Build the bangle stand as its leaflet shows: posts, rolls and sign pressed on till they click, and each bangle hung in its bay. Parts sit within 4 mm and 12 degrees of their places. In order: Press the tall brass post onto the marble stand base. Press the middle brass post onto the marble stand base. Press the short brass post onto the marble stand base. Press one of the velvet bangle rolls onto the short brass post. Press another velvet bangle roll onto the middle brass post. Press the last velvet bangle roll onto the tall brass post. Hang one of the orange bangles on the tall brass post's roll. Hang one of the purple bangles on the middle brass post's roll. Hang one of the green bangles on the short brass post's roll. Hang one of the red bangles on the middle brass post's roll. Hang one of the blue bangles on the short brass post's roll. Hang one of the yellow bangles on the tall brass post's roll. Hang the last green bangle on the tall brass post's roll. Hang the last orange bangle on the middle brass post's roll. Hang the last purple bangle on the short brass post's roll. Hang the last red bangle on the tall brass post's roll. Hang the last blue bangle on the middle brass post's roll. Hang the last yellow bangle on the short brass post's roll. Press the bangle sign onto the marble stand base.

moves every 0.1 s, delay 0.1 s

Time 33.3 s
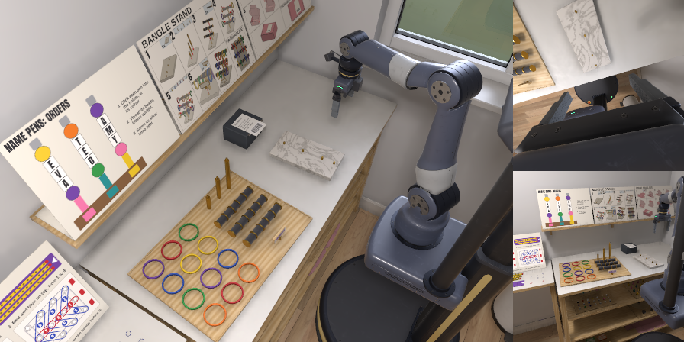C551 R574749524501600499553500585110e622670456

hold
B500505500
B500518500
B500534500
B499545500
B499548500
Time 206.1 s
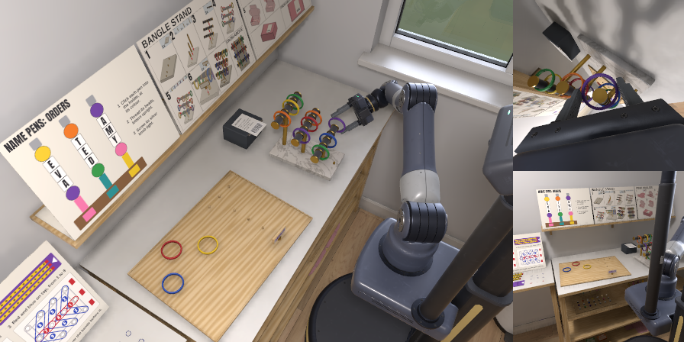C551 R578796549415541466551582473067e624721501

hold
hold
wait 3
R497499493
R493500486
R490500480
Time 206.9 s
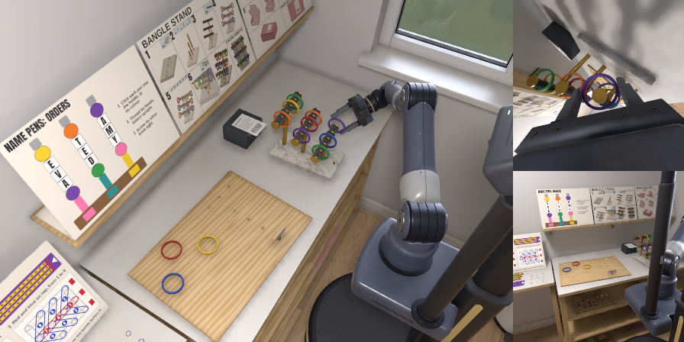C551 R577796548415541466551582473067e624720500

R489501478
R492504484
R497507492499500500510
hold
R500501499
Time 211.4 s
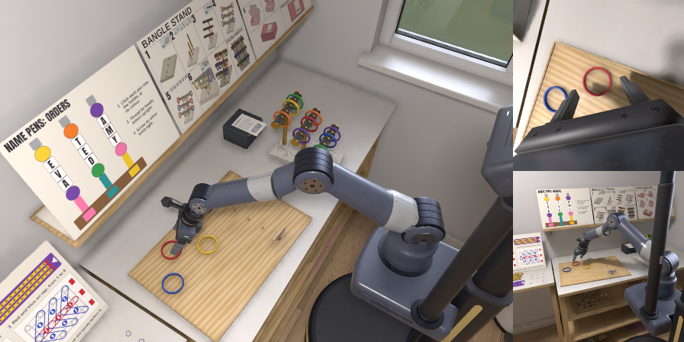C551 R438808427454588494495504600080e540714426

R493505498503498503500
hold
hold
R501499501
hold
hold
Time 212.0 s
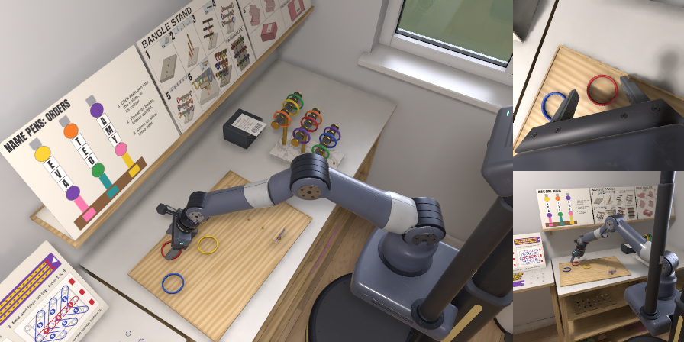C551 R435810426450587496491500600080e538717424

hold
hold
R503499501
R503499502
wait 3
R500506500
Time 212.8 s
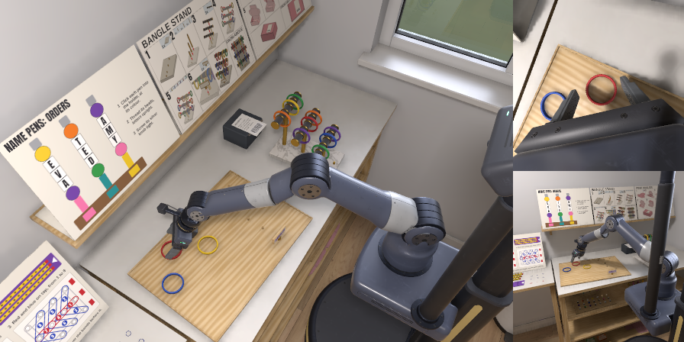C551 R435810426450587496491500600080e538717424

R499514501
R499518501
R500514501
R501508500
hold
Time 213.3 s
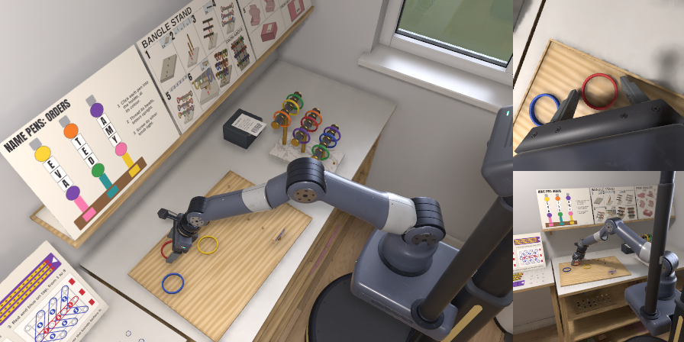C551 R435818426451587496491500600080e536722424

hold
R501499501500500500480
hold
hold
R502499500
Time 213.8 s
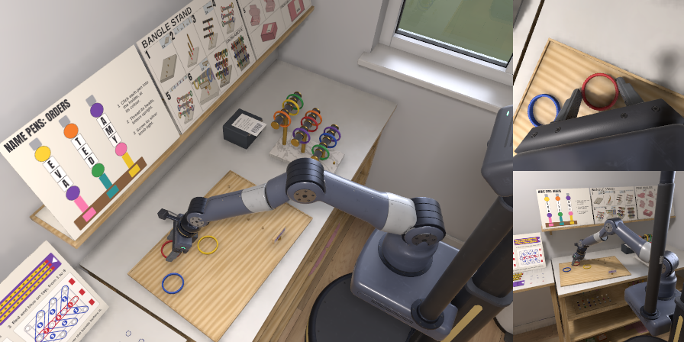C551 R434818426451587496491500600067e536722424

hold
hold
R501499500500500500490
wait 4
R502490501
R505481504501500499500
R514478514505499496500
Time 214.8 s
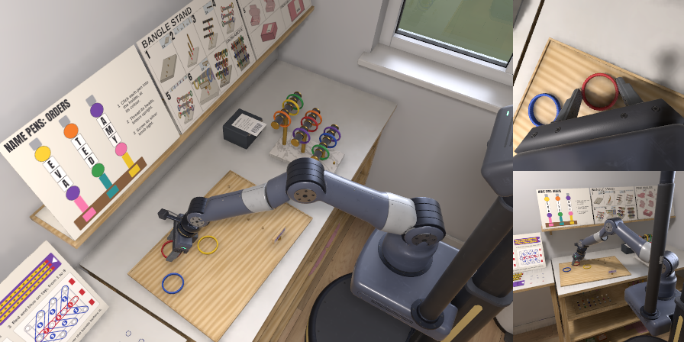C551 R435817426451587496491500600067e536721424

R524480526510497492500
R534481537514496488500
R542481544518496486500
R545482548519496485500
R545481549519496484500
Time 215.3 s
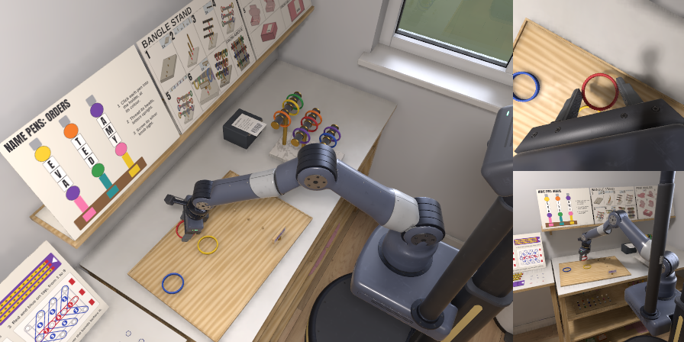C551 R449807441465593512484482597067e543710427

R545481550520496483500
R545480549520496484500
R546479549520496484500
R545479548519496484500
R545478549519496484500
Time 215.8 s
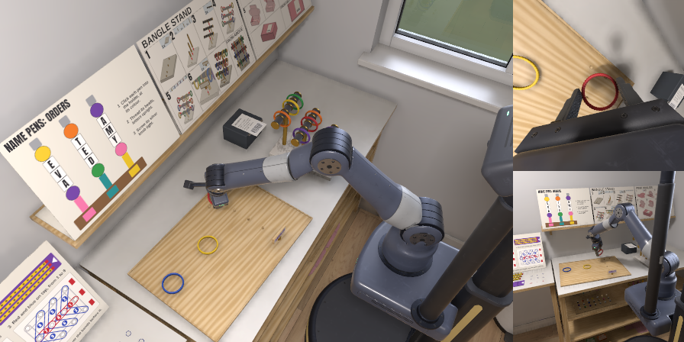C551 R475795470492588546465454582067e552698431

R544478549520496484500
R544478549520496484500
R544477548520496484500
R544476548519496485500
R543477546519496485500
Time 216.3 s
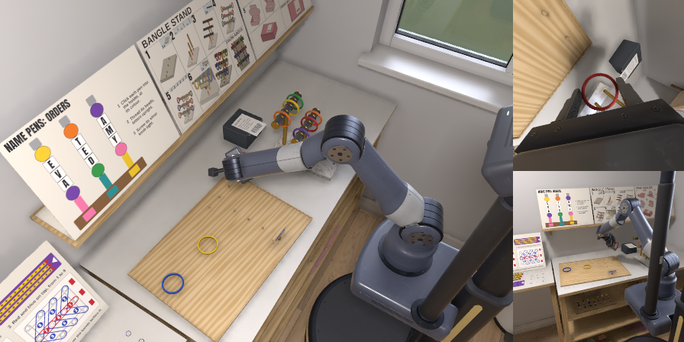C551 R496784494508569572446443562067e557694435

R539479543518496486500
R534482538516497487500
R525487528511498492500
R516493519506499496500
R508497510
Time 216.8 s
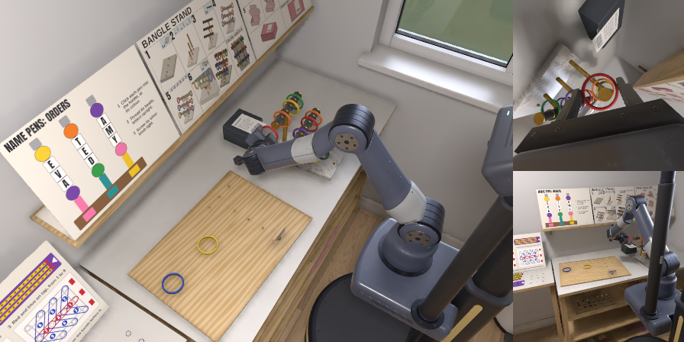C551 R514775515516543589429442541067e563691440

hold
hold
R501499500
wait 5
R501500499
hold
hold
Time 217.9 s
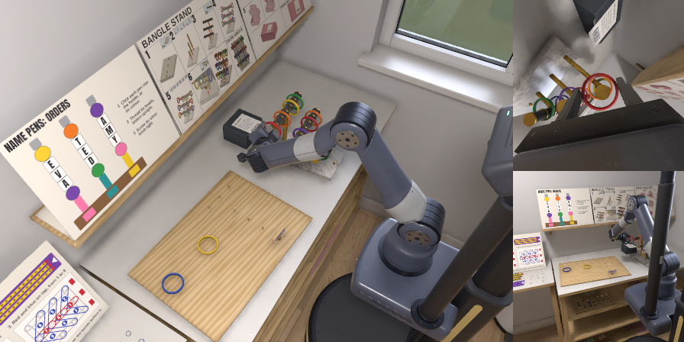C551 R516774518516541590428442539067e563691442

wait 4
R505500506
R509500514
R511500520
R512501521
R509505514
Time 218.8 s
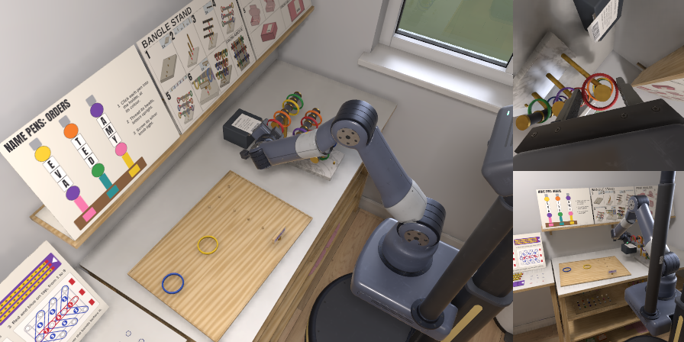C551 R519774523516541590428442539067e564691444

R505507506500500500510
R502505502
hold
hold
hold
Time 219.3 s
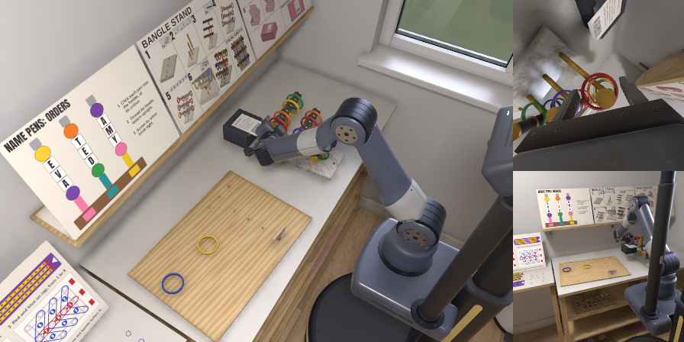C551 R521777527516541590428443539077e564692447

hold
hold
R499496491
R496494482499500501500
R489497470496500503500
R481502460491500505500
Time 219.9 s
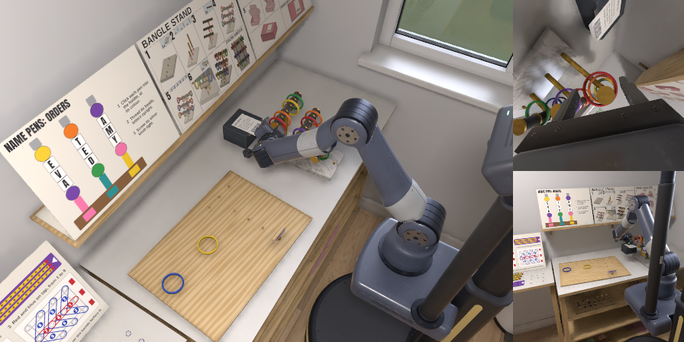C551 R520776523516542589429442540077e565691445

R474509452487500507500
R470513449484500509500
R467516448483501510500
R467516448483501510503
R466516447482500510500
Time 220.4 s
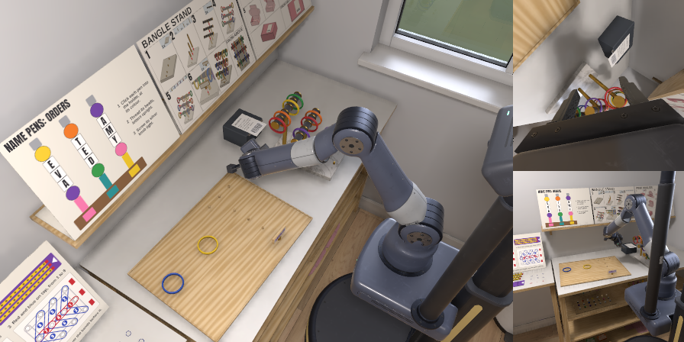C551 R506781498510563577437444554077e563689435

R466515447482500510500
R466516446482500511500
R466516447483500511500
R466515447483500510500
R466514447482501510500
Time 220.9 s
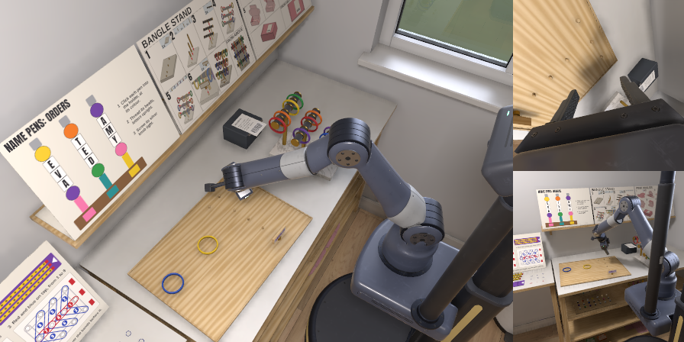C551 R487790469496585553447453571080e558692427

R466513447482501511500
R465513446482500511500
R465513446482500510500
R466513447483500510500
R466513447483500511500
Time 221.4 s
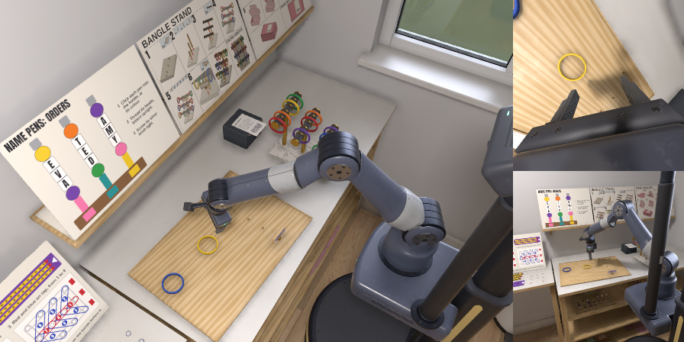C551 R468797439480595524455469584080e552697422

R465512446482500511500
R465511446482500511500
R466511448483501511500
R470510452484500510500
R474510459486500508500
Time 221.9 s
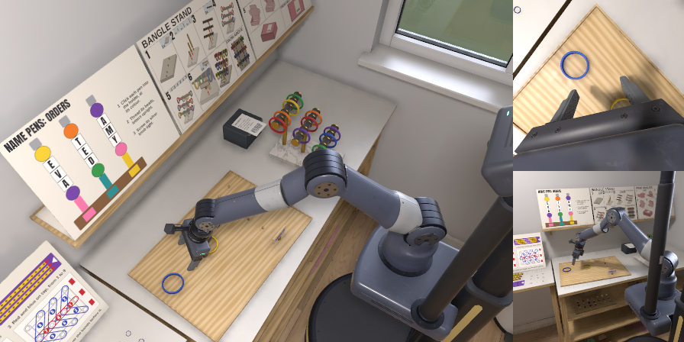C551 R449805410462592495460489591080e544707416

R482511473490500506500
R490511486494500504500
R496506495
R500502499
hold
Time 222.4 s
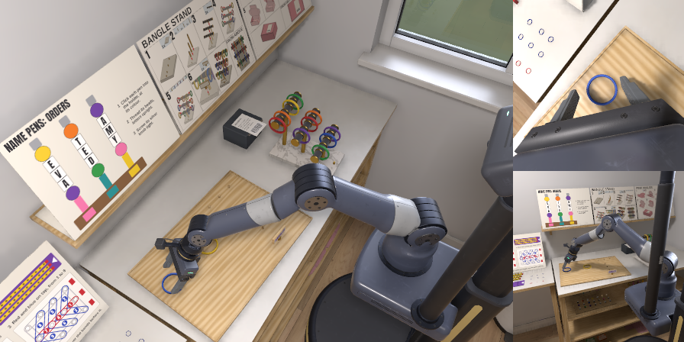C551 R440810396454587481461500592080e539715413

hold
hold
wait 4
R500507501
R500515501
R500518501
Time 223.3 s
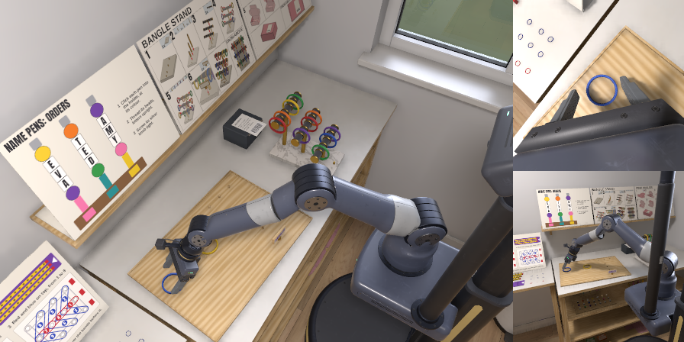C551 R440813397454587480461500592080e538717413

R500514501
R500508501
hold
R501499500
R502499500500500500480
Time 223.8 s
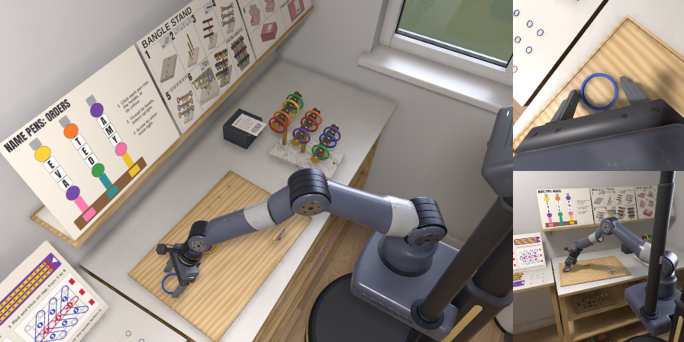C551 R439818397454587480461500592080e537719413

hold
hold
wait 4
R501499500500500500490
hold
hold
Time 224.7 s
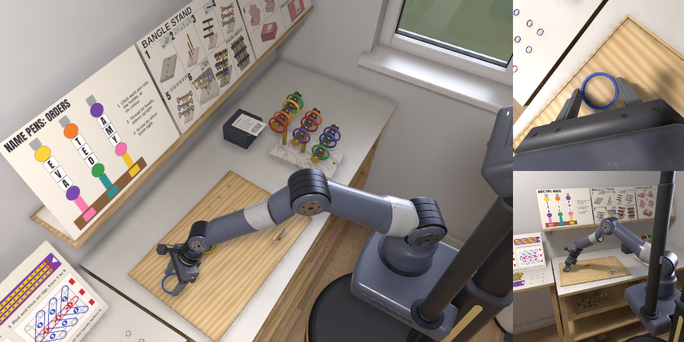C551 R440818397454587481461500592066e537719413

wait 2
R502490502
R505481505501500499500
R516479517505499496500
R527485530510498492500
R536487541513496489500
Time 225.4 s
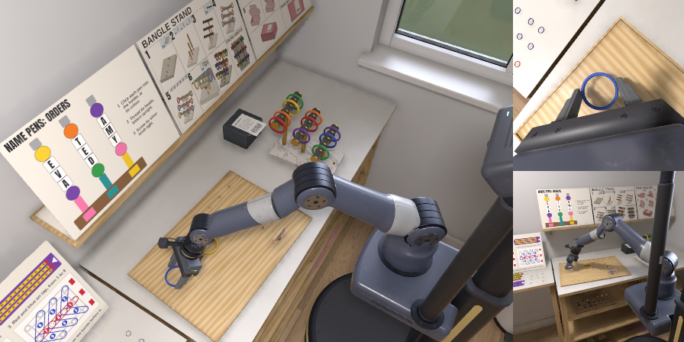C551 R444812402458589485460497592066e540714414

R543489548516496487500
R546489552517496486500
R547489552517496485500
R547489553517496485500
R547489554517496485500
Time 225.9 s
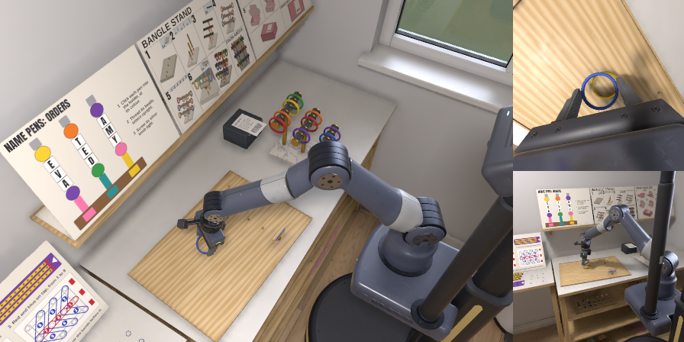C551 R467806428481598509450482585066e548702420

R546488553517496485500
R547487553517496485500
R547487553518496485500
R546487552517496486500
R546486553517496486500
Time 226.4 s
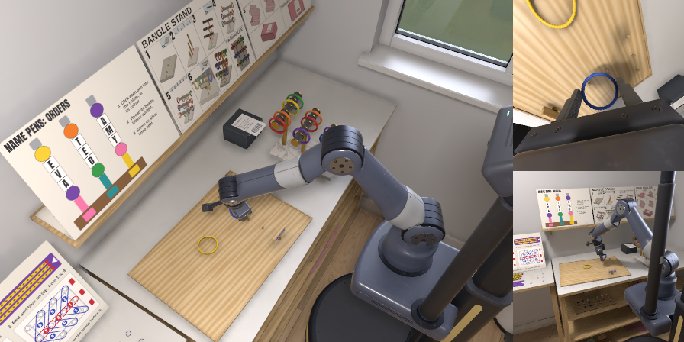C551 R493799459507591541436472572066e556693426

R546485554518496485500
R545485552518496485500
R545485552517496486500
R546485552517496486500
R545485551517495485500
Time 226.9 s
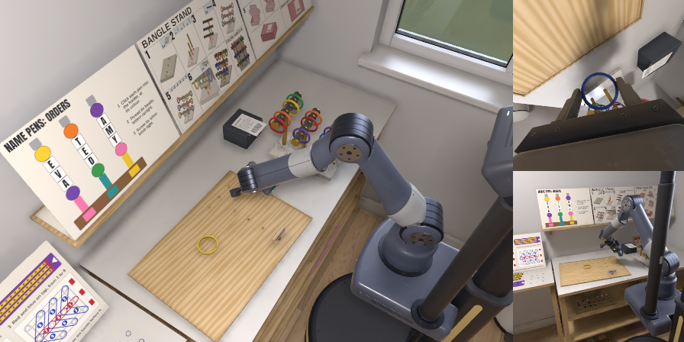C551 R515792485522572566425470559066e561690431

R541485548516496486500
R536487543514497488500
R526491532510498492500
R516495520505498496500
R509497511502499498500
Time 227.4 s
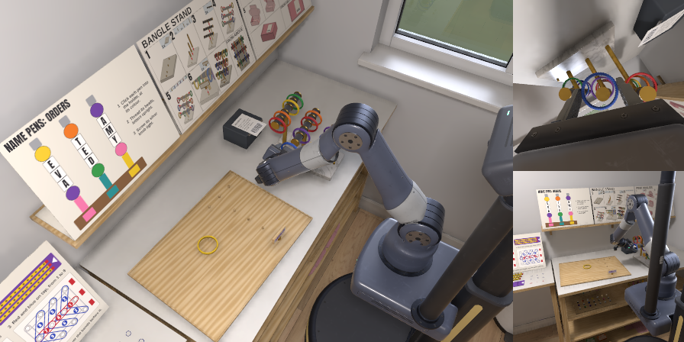C551 R533786506530549581416474547066e564690439

hold
hold
hold
R501500500
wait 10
R504500506
R508500514
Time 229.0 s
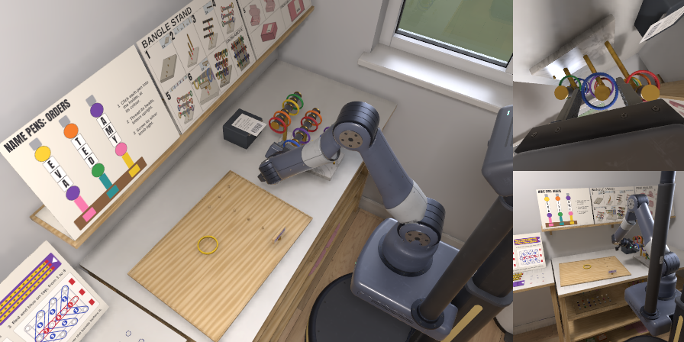C551 R534785508530548582415475546066e565689440

R512501520
R513502520
R509505514
R504507506501500500510
R501504502
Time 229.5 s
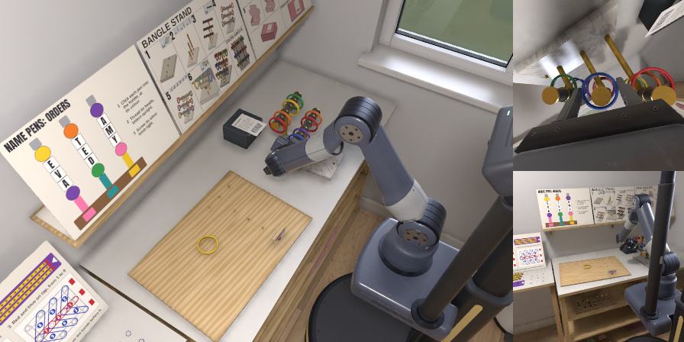C551 R539787517530549582415475546066e566690445

hold
R501500500
hold
hold
hold
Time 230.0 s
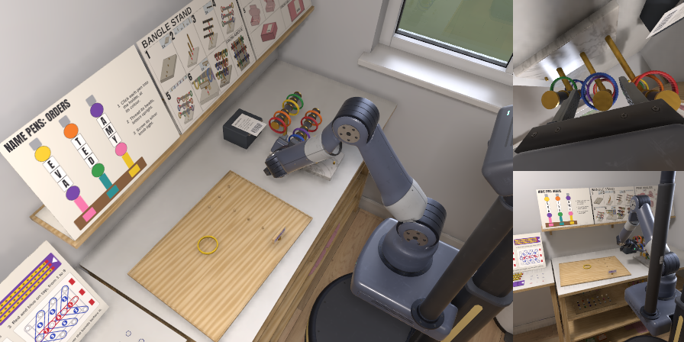C551 R539788517530548582415474546076e565691446

hold
R498495492499500501500
R493492483498501502500
R485495474496502504500
R477500467492504508500
R469507459487506513500
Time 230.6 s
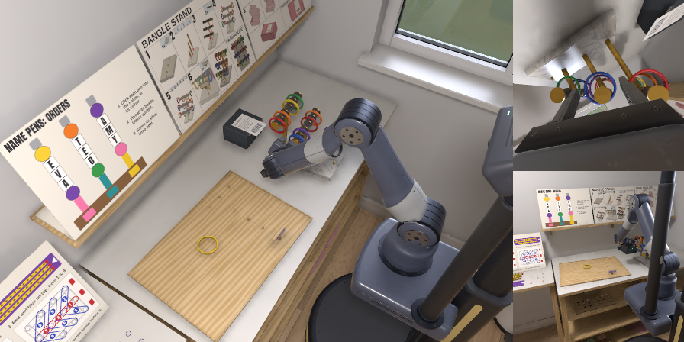C551 R535786511530551580417473548076e566689442

R463513455484508516503
R458516452482509518500
R456517451481510519500
R457516451481510519500
R457515450481509519500
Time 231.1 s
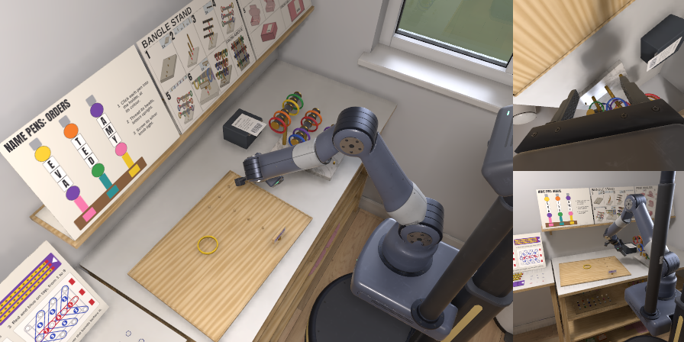C551 R515793486522579558434468568079e563689435

R456514450481509519500
R456514451481509519500
R454514450481509519500
R455512451481509519500
R455511451481510520500
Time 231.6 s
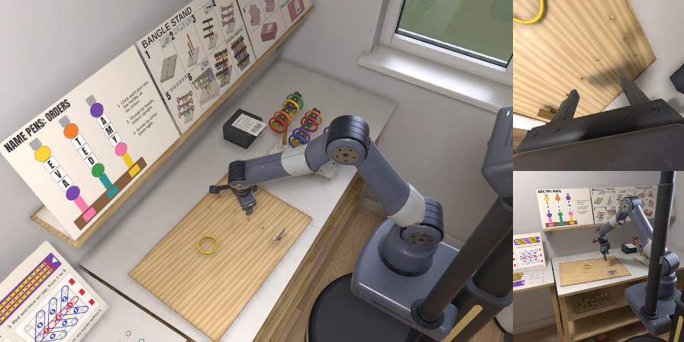C551 R491801459498597525458476588079e558692431

R456511453481509519500
R458510455482508518500
R464509462485508515500
R476510474490506511500
R488511487494503507500
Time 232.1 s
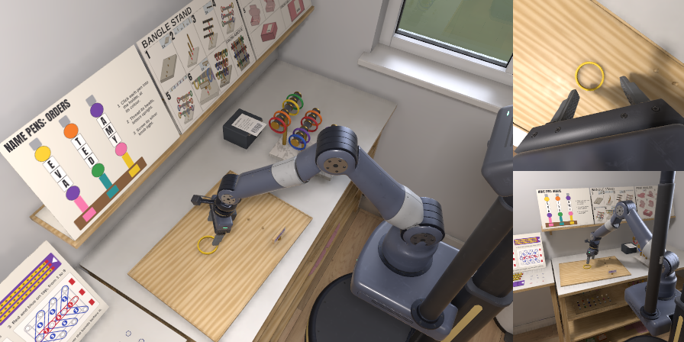C551 R468807434469595497478496598079e552698427

R496508496
hold
R501500500
hold
hold
hold
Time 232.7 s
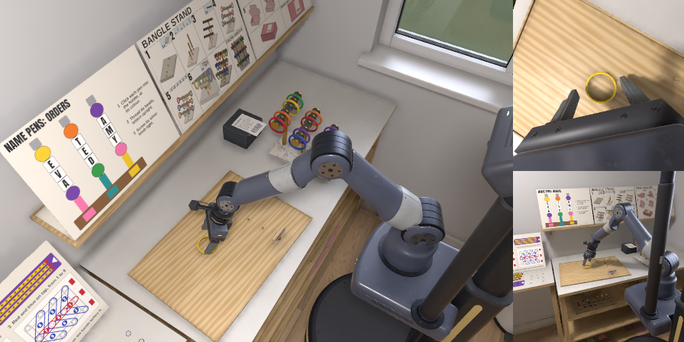C551 R464811431463593493481500598079e550700427

R500507501
R500515501
R500518500
R500515500
R501509500
hold
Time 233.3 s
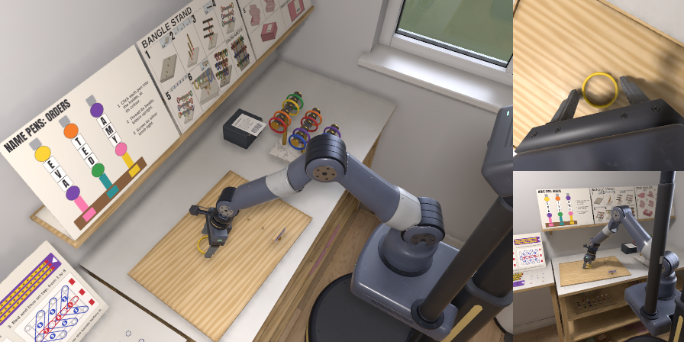C551 R464818431463593493481500598079e546705427

hold
R502500501500500500481
hold
hold
hold
